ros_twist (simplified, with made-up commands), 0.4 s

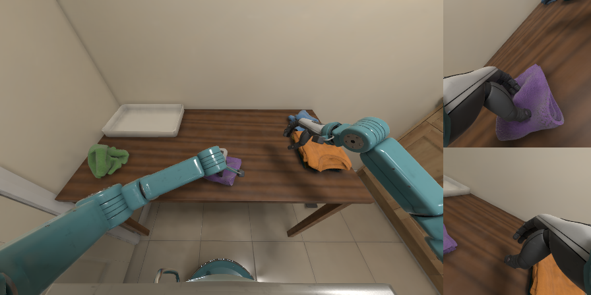R 537 -255 952, 16 35 -92, 98 0 18, 41, tips 15 19 124, 21 75 125, 4 75 125. L 497 -1 827, 1 -1 -100, -99 10 -1, 49, tips 16 -15 125, 21 -79 125, 4 -79 125. Base. Head 0 49. Camera 149 0 1353, 66 0 -75, 0 -100 0

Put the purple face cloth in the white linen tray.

right_twist: {linear: {x: 0.000, y: 0.000, z: 0.000}, angular: {x: 0.00, y: 0.00, z: 0.00}}
right_gripper: {position: 0.041}
right_thumb: {thumb_x: 0.000, thumb_y: 0.000, thumb_z: 0.000}
right_index: {index_x: 0.000, index_y: 0.000, index_z: 0.000}
right_middle: {middle_x: 0.000, middle_y: 0.000, middle_z: 0.000}
left_twist: {linear: {x: -0.052, y: -0.001, z: -0.001}, angular: {x: 0.00, y: 0.00, z: -0.62}}
left_gripper: {position: 0.048}
left_thumb: {thumb_x: 0.000, thumb_y: 0.000, thumb_z: 0.000}
left_index: {index_x: 0.000, index_y: 0.003, index_z: 0.000}
left_middle: {middle_x: 0.000, middle_y: 0.000, middle_z: 0.000}
cmd_vel: {linear: {x: 0.000, y: 0.000}, angular: {z: 0.000}}
head: {pan: 0.00, tilt: 0.00}
